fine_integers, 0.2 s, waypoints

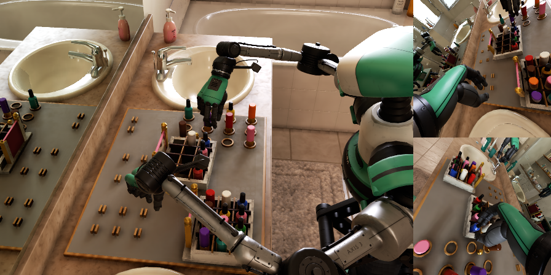R 500 -214 139, 2 5 -100, 35 94 5, 26, tips 15 26 125, 23 68 125, 7 67 125, -10 40 66, -21 39 60. L 600 197 205, 0 -1 -100, -50 87 -1, 14, tips 15 -32 124, 24 -61 125, 6 -61 126, -10 -40 66, -21 -40 59. Base. Camera 391 873 972, 10 -76 -64, -99 -12 -1
50046,-21360,13860,5569,30827,802,2570,1475,2649,12463,2341,6750,12522,668,6688,12493,-963,4011,6565,-2104,3889,5967,59995,19715,20463,-8119,30343,-125,1386,1528,-3211,12445,2426,-6107,12504,597,-6087,12571,-1011,-4018,6583,-2126,-3951,5901,0,0,0

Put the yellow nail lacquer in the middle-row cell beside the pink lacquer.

48809,-26970,13546,2922,31270,731,2563,1497,2720,12461,2339,6756,12521,665,6695,12490,-965,4015,6581,-2079,3890,5969,59975,19701,20460,-8117,30341,-111,1378,1529,-3220,12445,2425,-6113,12503,594,-6081,12573,-1016,-4024,6513,-2175,-3951,5831,5,-11,-5
